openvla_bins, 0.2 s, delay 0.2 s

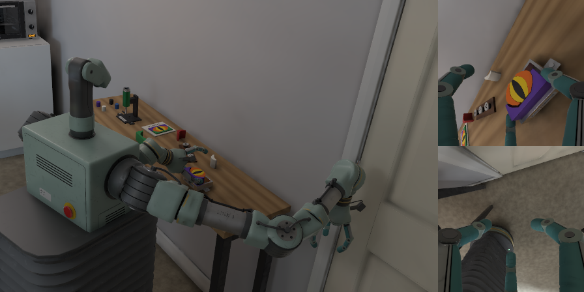R 328 288 1446, -14 87 47, -12 46 -88, 70, tips 0 -43 147, 38 22 147, -37 22 147. L -88 82 1799, 62 27 74, 29 80 -53, 111, tips 0 60 146, 61 -35 146, -52 -31 146. Base. Camera 971, 11 -88 -46

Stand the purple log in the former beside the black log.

128 128 128 128 128 128 126 128 128 128 128 128 128 128 128 128 128 128 128 128 128 128 173 128 130 128 128 128 128 125 125 128 128 128 128
